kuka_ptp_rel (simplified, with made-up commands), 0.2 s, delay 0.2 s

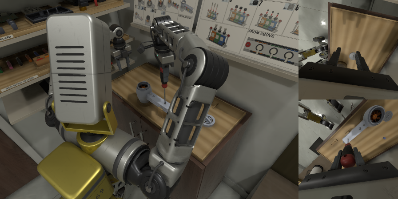R joints 147 7 -124 78 -31 88 93, 409 -25 262, 0 0 -100, 67 74 0, 33. L joints 126 43 -121 73 116 -93 96, 512 314 160, 0 0 -100, 96 -30 0, 45. Torso joints 267. Base. Camera -110 -346 683, 58 47 -67, 56 -82 -9

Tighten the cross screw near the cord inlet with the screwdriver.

R: PTP_REL {A1 0.46, A2 -0.32, A3 -0.42, A4 -0.74, A5 0.76, A6 0.39, A7 2.27}
R: GRIP(18.0)
L: PTP_REL {A1 0.06, A2 0.04, A3 0.00, A4 0.10, A5 -0.01, A6 0.00, A7 0.06}
